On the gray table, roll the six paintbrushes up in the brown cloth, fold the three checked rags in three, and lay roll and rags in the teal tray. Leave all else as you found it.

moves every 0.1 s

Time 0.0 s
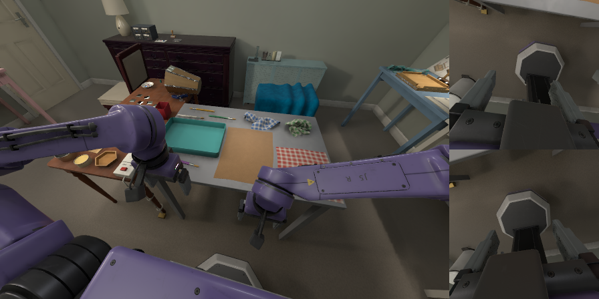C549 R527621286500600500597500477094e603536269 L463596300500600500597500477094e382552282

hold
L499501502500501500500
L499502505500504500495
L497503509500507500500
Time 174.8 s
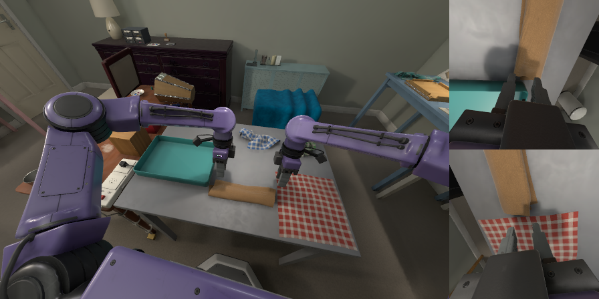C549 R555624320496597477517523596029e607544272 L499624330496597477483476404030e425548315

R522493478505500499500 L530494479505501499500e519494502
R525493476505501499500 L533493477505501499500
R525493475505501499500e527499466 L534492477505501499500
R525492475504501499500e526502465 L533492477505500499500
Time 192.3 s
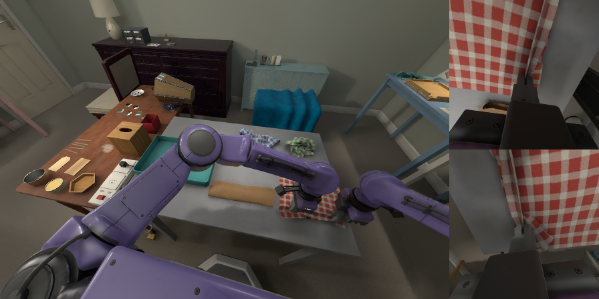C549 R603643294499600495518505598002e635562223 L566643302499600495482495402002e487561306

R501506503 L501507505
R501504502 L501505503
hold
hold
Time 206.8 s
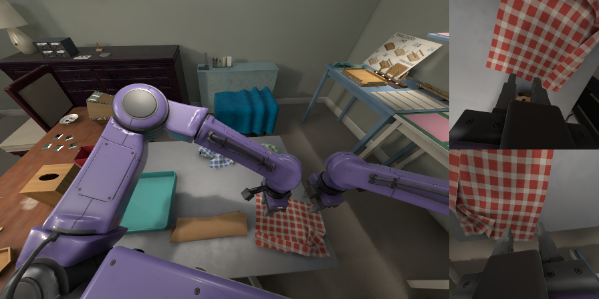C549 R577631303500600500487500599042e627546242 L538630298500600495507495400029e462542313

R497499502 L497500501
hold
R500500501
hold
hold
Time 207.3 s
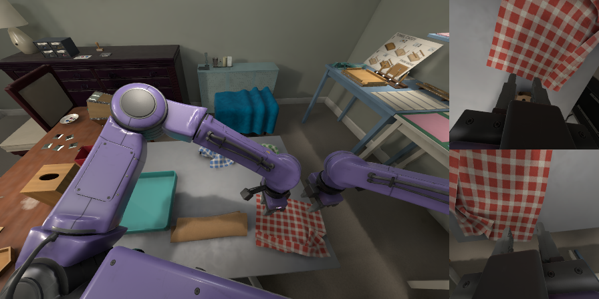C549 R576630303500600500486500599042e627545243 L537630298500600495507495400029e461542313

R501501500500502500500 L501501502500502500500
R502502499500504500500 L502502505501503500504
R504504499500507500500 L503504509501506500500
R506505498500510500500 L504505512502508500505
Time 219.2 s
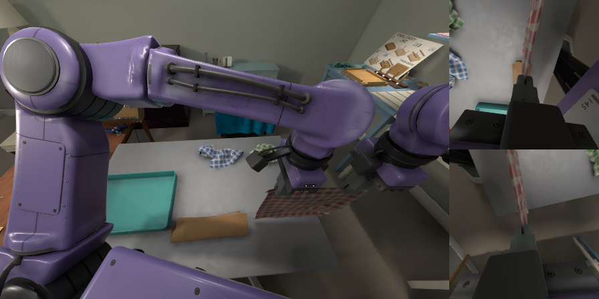C549 R577582292500600500497500600002e628540227 L536582291499600500503500400002e453520298

hold
hold
hold
hold
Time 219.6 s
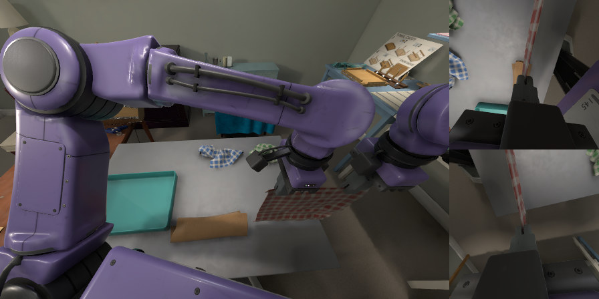C549 R577582292500600500497500600002e628540227 L536582291499600500503500400002e453520298

hold
hold
hold
hold
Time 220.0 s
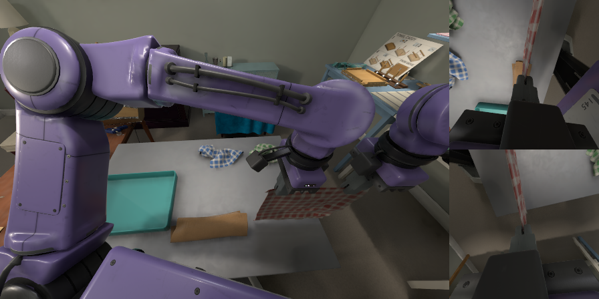C549 R577582292500600500497500600002e628540227 L536582291499600500503500400002e453520298

hold
hold
L499500499
R500501497 L499501497500499500500
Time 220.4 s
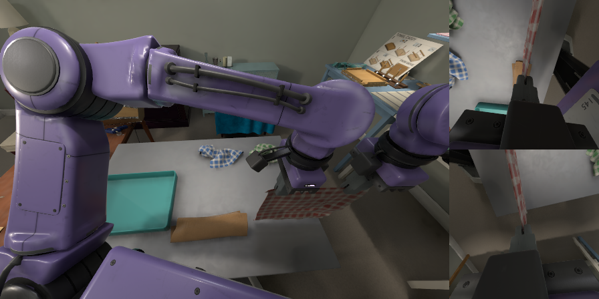C549 R577582292500600500497500600002e628540227 L535582291499600500503500400002e453520298

R499502494 L499503494
R499504490 L498505489
R498506486500499499500 L498506484500499500500
R497508482e507515494 L497508480
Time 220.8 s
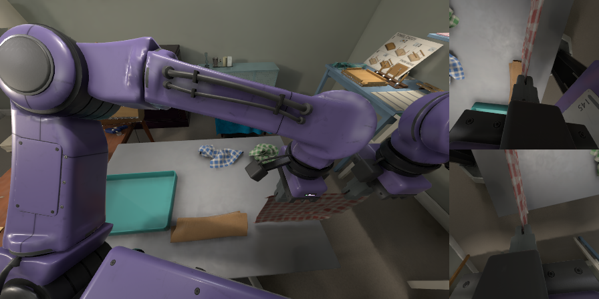C549 R576584289500600500497500600002e629542225 L535584287499600500504500400002e452519298

R496511479499498499500 L496511478500499499500
R496515482 L496515480500499499500
R497520488499498500500 L496519486500498499500e501503503
R497523498 L496523496
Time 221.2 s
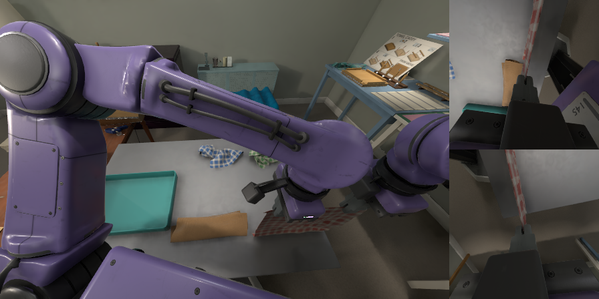C549 R575590283500600500495500600002e631547223 L534590281500600500505500400002e453518297

R497524506 L497524505
R498524512500499500500 L498524512499499500500
R498523515 L498524514
R498523517 L498523515500499500500
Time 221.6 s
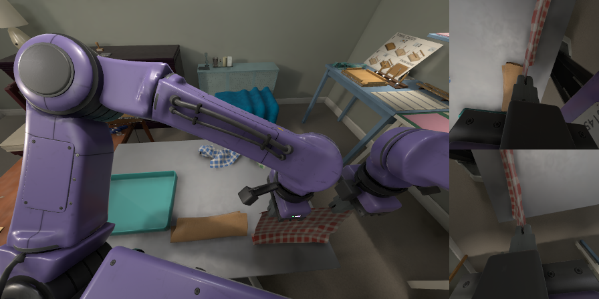C549 R574598287501600499494501600002e632548226 L533598284500600499506499400002e453522300

R498522517 L498522516
R499521518501499500500 L498521518e500512511
R499520519 L498521519
R499520520 L498520519500499500500
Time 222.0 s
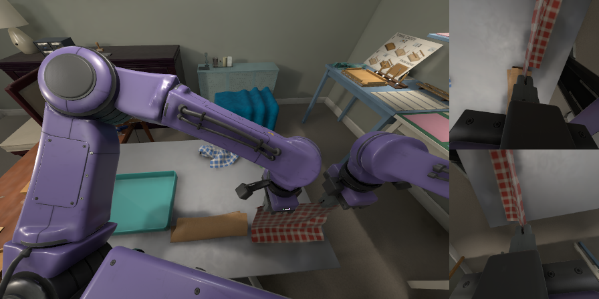C549 R573606293500600500493501600002e631548231 L532606291500600500507500400002e453526304

R499520520 L498520519
R499520520 L499519520
R499520520 L499520520
R499520520 L499520520
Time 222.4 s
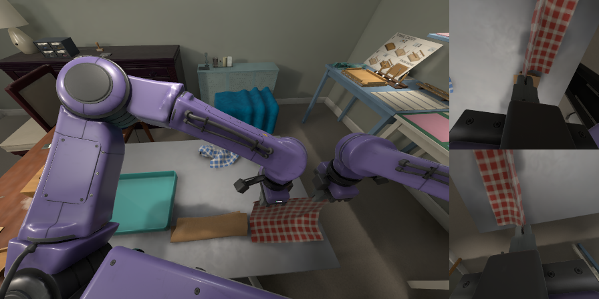C549 R573613300501600500493500600002e629548238 L532613298500600500507500400002e453529307

R499520520 L498520520e499515510
R499519520 L498519520
R499519520500500500500 L498519520
R499519520 L498520520
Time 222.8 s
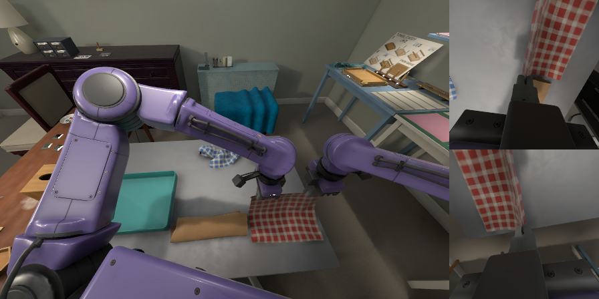C549 R573619307500600499493501600002e627548245 L532620304500600499507499400002e453534310

R499520520 L499520520
R499520520 L499520520
R499519520 L499519520
R499519520 L498519520e500515508
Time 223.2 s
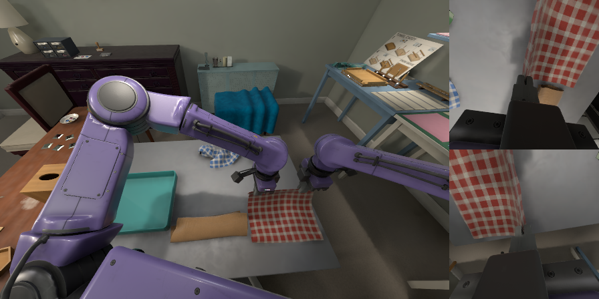C549 R572627314500600499493501600002e624549252 L531627312500600499507499400002e454539313

R499518521 L498519521e499516508
R499518521 L498519521e499516508
R499518521 L498519521e500515507
R499519521 L498518521e501515506
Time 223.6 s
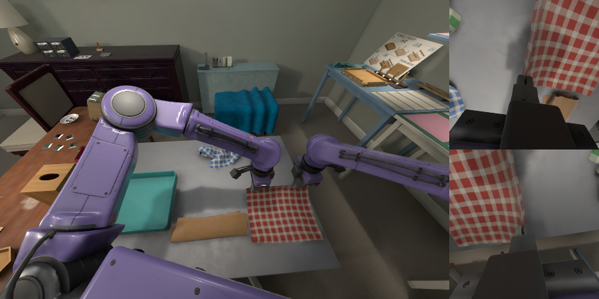C549 R572632321500600499493501600002e621551259 L531633318500600499507499400002e453545315

R498519521 L498518521
R499518521 L499518521
R499517521 L499518521
R500515519 L499516519
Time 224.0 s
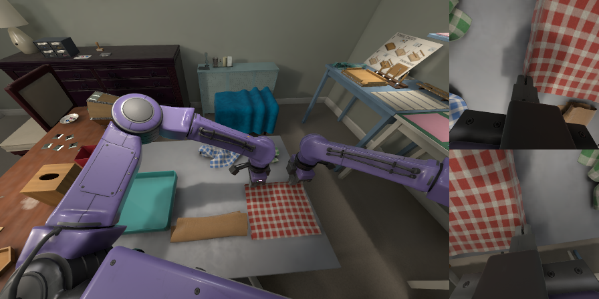C549 R571640329500600499493501600002e618554265 L530640326500600499507499400002e454550317

R500513517 L499513517
R500509513 L499509513
R500507509 L499507510
R500504506
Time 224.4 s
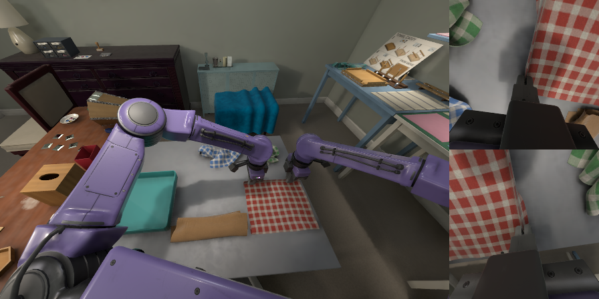C549 R571643334500600499493501600002e615557269 L530643331501600500507500400002e455553318

R500502503
hold
hold
R500500500500500500510 L500501500500500500510
R500500501500500500507 L500501501500500500507
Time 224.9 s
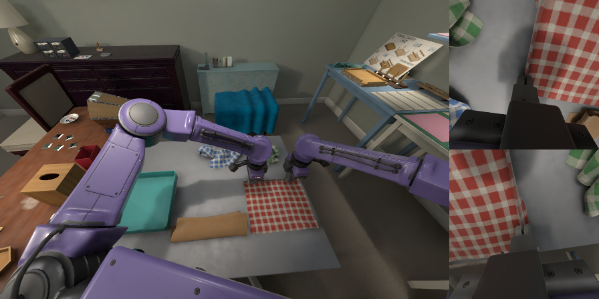C549 R571643334500600500493500600002e615557270 L530643331501600500507500400002e455553318

R500500502 L500501503
R500500503500500500506 L500499503500501500506
R500499504 L500499504
R500499505501500500509e500503501 L500499505501501501519
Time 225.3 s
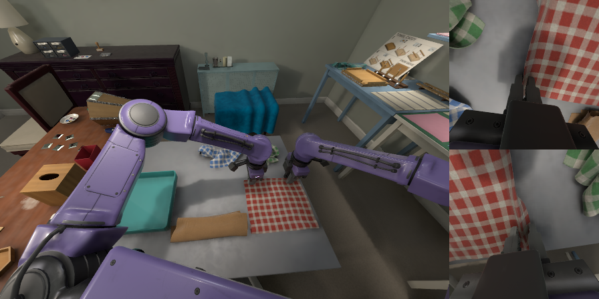C549 R571643335500600500493500600018e614557270 L530644332500600500507500400009e455553318

R500498505e500503501 L500498506
R500497505500500500509 L500497505500500501527
R500493504500500500500 L500493504500500500500
R500489503500500500504 L499489502500500500505e496498500
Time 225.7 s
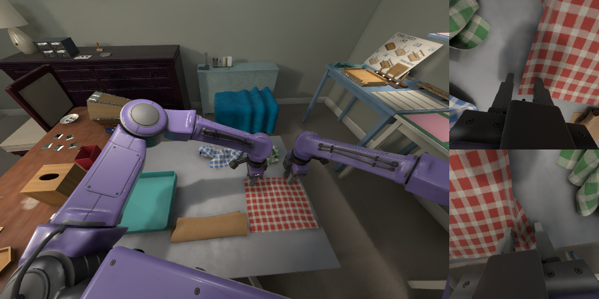C549 R571642337500600500493500600036e614558271 L530643334499600500506500400036e455553318

R501485500 L499485500
R502483497500500500503 L498483496500500500503
R502483493 L499483493
R503484491 L499484491
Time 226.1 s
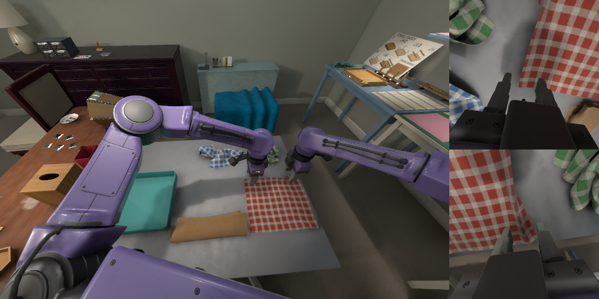C549 R572637336500600500493500600043e615555269 L530637333500600500506500400044e453551318

R504487488 L500487488
R505490486 L501490485
R506493483 L501493483
R506495482 L502494482
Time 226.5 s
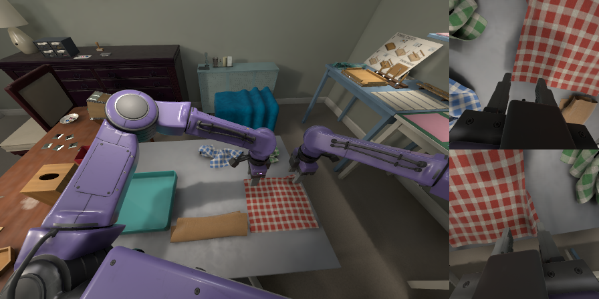C549 R573633332500600500493500600043e618552265 L530633328500600500506500400044e453547316

R506496483 L501495484e500494498
R504496486e509501488 L501497486e500497499
R503497490 L501498489e500497499
R502499493 L501498492e500498499
